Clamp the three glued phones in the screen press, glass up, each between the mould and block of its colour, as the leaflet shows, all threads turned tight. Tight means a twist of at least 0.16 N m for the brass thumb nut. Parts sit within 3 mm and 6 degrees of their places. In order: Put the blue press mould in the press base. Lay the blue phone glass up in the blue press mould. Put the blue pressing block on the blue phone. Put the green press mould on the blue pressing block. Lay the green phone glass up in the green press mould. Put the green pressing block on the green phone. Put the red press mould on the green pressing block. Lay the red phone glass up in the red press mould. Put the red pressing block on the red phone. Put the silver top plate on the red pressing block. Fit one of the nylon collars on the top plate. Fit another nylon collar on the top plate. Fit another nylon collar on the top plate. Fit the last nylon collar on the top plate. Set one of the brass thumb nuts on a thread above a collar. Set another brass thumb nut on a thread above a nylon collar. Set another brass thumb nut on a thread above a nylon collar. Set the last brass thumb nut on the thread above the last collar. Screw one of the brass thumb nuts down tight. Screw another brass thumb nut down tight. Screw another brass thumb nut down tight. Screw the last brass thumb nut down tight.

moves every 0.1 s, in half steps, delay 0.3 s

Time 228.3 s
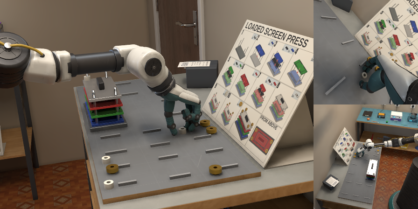C518 R508610526500600500583500556033t514523624i524571625m507571625r490540566l478539560e412548488

Rt501505500i500495500m500495500
hold
Rt500505500i500494500m500495500
Rt500504500i500494500m500495500
Rt500504500i500494500m500495500
Rt500504500i500494500m500495500
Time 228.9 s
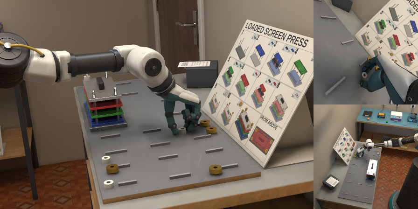C518 R508610526500600500583500555025t515527624i524567626m507567625r490540566l478539560e412548488

Rt500504500i500494500m500495500
Rt500501500i499498500m499499500
Rt500505499i499497499m499498499r500501500l500500499
Rt501510497i499496498m499497498r500501498l501500497
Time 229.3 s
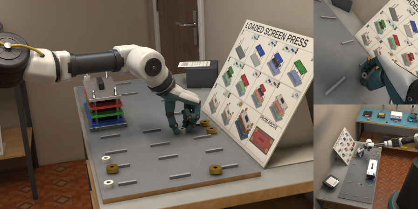C518 R508610526500600500583500555015t515531625i524560626m507561626r490540566l478539560e412548488

Rt501509497m500497498r500500497
Rt501509497i499495498m500495498r500500497l501501497
Rt501508498r500500497
Rr500500497l500500498
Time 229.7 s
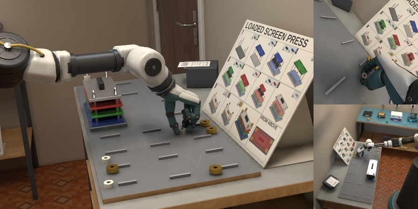C518 R508610526500600500583500555013t515532624i524559626m506560625r490540564l479539558e412548488

Ri499495499r500500497l500500498
hold
Rt501509498m500496499r500501497l500501498
R497490501
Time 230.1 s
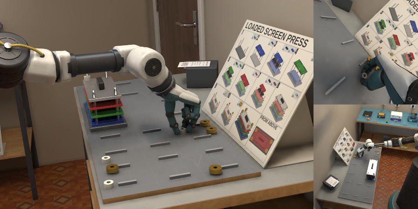C518 R508610526500600500583500555013t515532624i524559625m506560625r490540561l479540555e412548488

R497478501
R496458500r499501499l500501499
R496434499
R496412499
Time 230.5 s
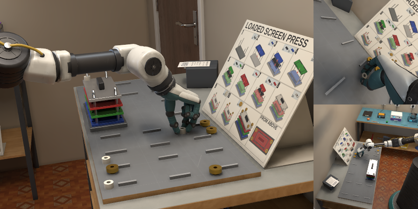C518 R508609526500600500583500555013t515532624i524559626m506560626r490541558l479541552e412548488

R496398500
R487394510
R475398524500502500500t501510497m500495498r500501499
R460420546500506500500
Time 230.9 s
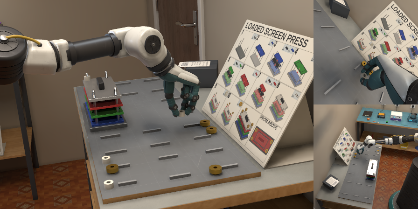C518 R508595526500600500583500555013t515532624i524559626m506560626r490542557l478542552e413544482

R443450566499510502500
R434476579499512502500t501511497i499494498m500494498
R432490585500512500500t501512497l500500499
R431496586502512501500m499494497
